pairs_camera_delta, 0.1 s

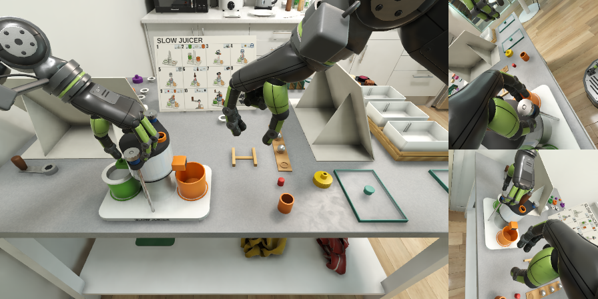R 45 -29 348, 1 75 66, -82 -37 43, 35, tips 15 22 125, 24 72 126, 7 72 125, -10 40 66, -22 39 60. L -185 7 439, -1 75 66, -100 3 -5, 39, tips 15 -20 125, 24 -73 125, 6 -74 125, -10 -41 61, -22 -40 55. Base. Head 0 41. Camera 1337, 0 -75 -66

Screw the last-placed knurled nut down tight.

R: position x=-1 y=+0 z=-1 rotation rx=+0.1 ry=+0.0 rz=+0.0 grip=+1 thumb thumb_x=+0 thumb_y=+0 thumb_z=+0 index index_x=+0 index_y=+0 index_z=+0 middle middle_x=+0 middle_y=+0 middle_z=+0 ring ring_x=+0 ring_y=+0 ring_z=+0 little little_x=+0 little_y=+0 little_z=+0 | L: position x=+0 y=+0 z=-2 rotation rx=+0.5 ry=-18.8 rz=-17.0 grip=+1 thumb thumb_x=+0 thumb_y=+1 thumb_z=+0 index index_x=+0 index_y=+0 index_z=+0 middle middle_x=+0 middle_y=+0 middle_z=+0 ring ring_x=+0 ring_y=+0 ring_z=+2 little little_x=+0 little_y=+0 little_z=+2 | base forward=+0 left=+0 turn_left=+0.0 | head pan=-0.1 tilt=+0.1
